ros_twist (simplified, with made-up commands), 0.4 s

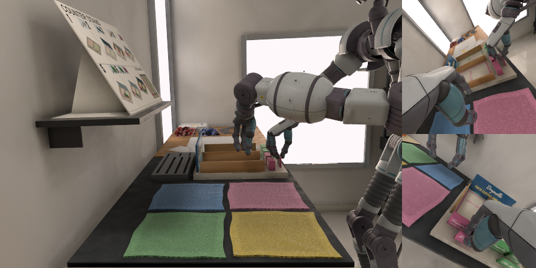R 480 35 80, 2 0 -100, 100 -2 2, 1, tips 22 46 153, 29 67 155, 6 68 154. L 644 253 164, 1 1 -100, -25 97 0, 47, tips 21 -24 153, 30 -91 155, 5 -92 155. Base. Camera 724 1413 434, 7 -98 -18, -100 -6 -4

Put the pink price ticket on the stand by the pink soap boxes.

right_twist: {linear: {x: 0.000, y: -0.002, z: -0.002}, angular: {x: 0.02, y: 0.00, z: 0.00}}
right_gripper: {position: 0.000}
right_thumb: {thumb_x: 0.000, thumb_y: 0.000, thumb_z: 0.000}
right_index: {index_x: 0.000, index_y: 0.000, index_z: 0.000}
right_middle: {middle_x: 0.000, middle_y: 0.000, middle_z: 0.000}
left_twist: {linear: {x: 0.000, y: 0.000, z: 0.000}, angular: {x: 0.00, y: 0.00, z: 0.00}}
left_gripper: {position: 0.047}
left_thumb: {thumb_x: 0.000, thumb_y: 0.000, thumb_z: 0.000}
left_index: {index_x: 0.000, index_y: 0.000, index_z: 0.000}
left_middle: {middle_x: 0.000, middle_y: 0.000, middle_z: 0.000}
cmd_vel: {linear: {x: 0.000, y: 0.000}, angular: {z: 0.000}}
